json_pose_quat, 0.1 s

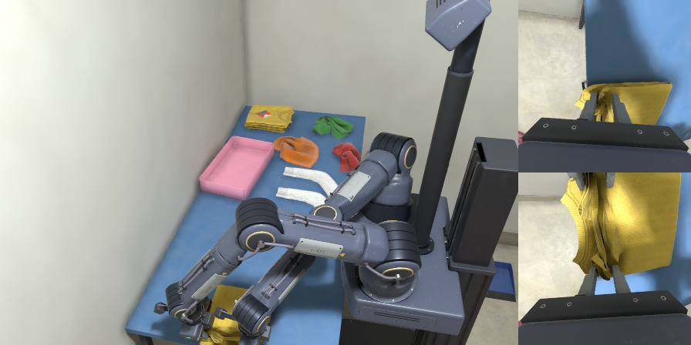R 386 295 37, 7 -29 -95, -4 -96 29, 28. L 527 289 35, -9 -29 -95, -4 -95 29, 28. Base. Camera 179 990 1159, 20 -77 -60, -97 -22 -3
{"right": {"position": [0.386, 0.295, 0.037], "rotation": [0.149, 0.988, -0.016, 0.037], "gripper": 0.028}, "left": {"position": [0.527, 0.289, 0.035], "rotation": [0.148, 0.988, -0.026, -0.043], "gripper": 0.028}, "base": [0.000, 0.000, 0.000]}

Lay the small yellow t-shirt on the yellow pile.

{"right": {"position": [0.386, 0.299, 0.049], "rotation": [0.130, 0.991, -0.016, 0.034]}, "left": {"position": [0.527, 0.293, 0.048], "rotation": [0.137, 0.989, -0.026, -0.041]}}
